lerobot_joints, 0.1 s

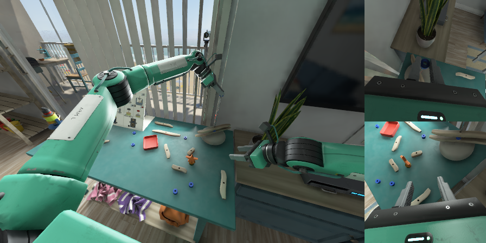R joints 115 51 -123 130 -114 28 36, 540 -96 185, 40 61 -69, 84 -54 0, 52. L joints 104 19 -96 56 -44 65 -52, 794 7 331, 8 -71 -70, -99 -12 1, 20. Torso joints 554. Base. Head 17 36. Camera 166 25 600, 76 24 -61, 29 -96 -1
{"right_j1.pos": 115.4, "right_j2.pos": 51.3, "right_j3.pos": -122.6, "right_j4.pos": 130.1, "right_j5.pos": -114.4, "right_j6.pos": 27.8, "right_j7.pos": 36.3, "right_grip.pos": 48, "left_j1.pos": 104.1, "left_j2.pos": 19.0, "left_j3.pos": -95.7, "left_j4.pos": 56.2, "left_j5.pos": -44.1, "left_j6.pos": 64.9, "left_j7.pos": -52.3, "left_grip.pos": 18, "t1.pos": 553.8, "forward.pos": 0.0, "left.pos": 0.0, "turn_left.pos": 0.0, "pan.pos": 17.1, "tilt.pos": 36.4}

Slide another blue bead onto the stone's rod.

{"right_j1.pos": 115.4, "right_j2.pos": 51.3, "right_j3.pos": -122.7, "right_j4.pos": 130.1, "right_j5.pos": -114.3, "right_j6.pos": 27.8, "right_j7.pos": 36.2, "right_grip.pos": 48, "left_j1.pos": 103.8, "left_j2.pos": 19.1, "left_j3.pos": -95.7, "left_j4.pos": 56.5, "left_j5.pos": -44.3, "left_j6.pos": 64.7, "left_j7.pos": -52.5, "left_grip.pos": 0, "t1.pos": 553.8, "forward.pos": 0.0, "left.pos": -0.1, "turn_left.pos": 0.0, "pan.pos": 17.1, "tilt.pos": 36.4}
